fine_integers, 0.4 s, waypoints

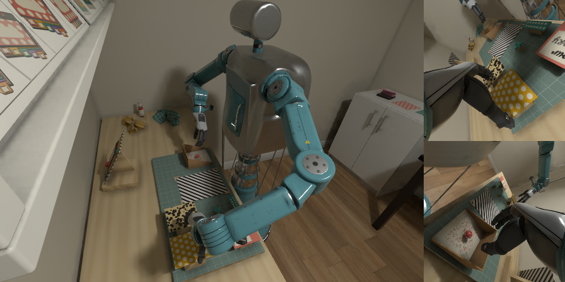R 299 -25 932, 31 2 -95, -5 100 1, 50, tips 15 14 124, 21 79 125, 4 79 125. L 426 466 914, 21 1 -98, -4 100 0, 96, tips 15 16 121, 21 -110 122, 4 -111 123. Base. Camera 491 807 1550, -25 -77 -59, -96 29 3
29918,-2457,93159,-627,28218,173,5023,1524,1388,12446,2141,7900,12548,440,7924,12546,42599,46622,91384,-608,29310,22,9600,1494,1595,12079,2129,-10972,12177,409,-11086,12323,0,0,0

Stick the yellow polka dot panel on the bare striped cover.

29914,-2485,93157,-631,28225,186,5033,1529,1340,12446,2144,7884,12547,443,7932,12546,43214,46723,87917,-608,29311,18,9600,1503,1637,12075,2122,-10980,12172,416,-11062,12261,7,0,0
